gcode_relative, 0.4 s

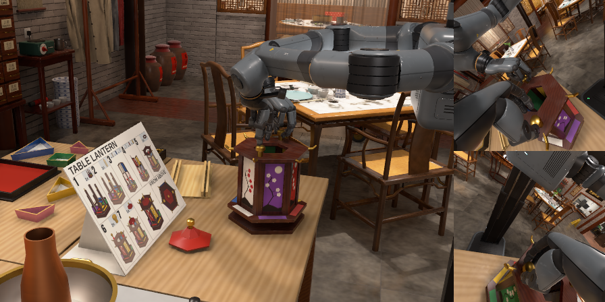R 494 -17 258, -1 0 -100, -87 50 1, 16, tips 16 30 123, 25 63 125, 6 64 124, -14 43 56. L 522 154 285, -1 0 -100, 7 100 0, 32, tips 17 -24 123, 26 -71 124, 6 -73 124, -13 -40 66. Base. Camera 287 1460 712, 23 -91 -33, -97 -26 3

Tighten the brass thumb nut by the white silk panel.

T1 G91 G1 X0.0 Y0.0 Z0.0 A0.0 B0.0 C0.0 S1.7
T1 M100 (thumb) -0.6 -2.5 2.0
T1 M100 (index) 0.5 0.9 0.5
T1 M100 (middle) 0.0 1.9 1.5
T2 G91 G1 X1.2 Y0.6 Z-21.8 A0.0 B0.0 C0.5 S36.1
T2 M100 (thumb) 0.0 4.0 1.1
T2 M100 (index) -0.4 -2.1 0.0
T2 M100 (middle) 0.0 0.0 1.0
T2 M100 (ring) 0.0 -0.3 0.9
